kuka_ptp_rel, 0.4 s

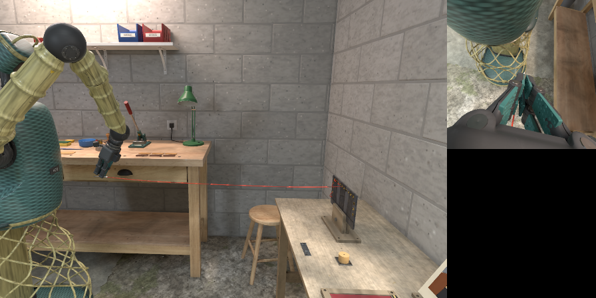R joints 136 4 55 128 -15 -46 72, 329 137 925, -50 7 -86, 15 99 0, 3. Torso joints 544. Base. Camera 969 -1122 1326, -4 98 -22, 100 4 0

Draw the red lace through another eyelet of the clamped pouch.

PTP_REL {A1 0.39, A2 -0.33, A3 0.43, A4 0.93, A5 0.39, A6 0.94, A7 0.42}
GRIP(0.0)
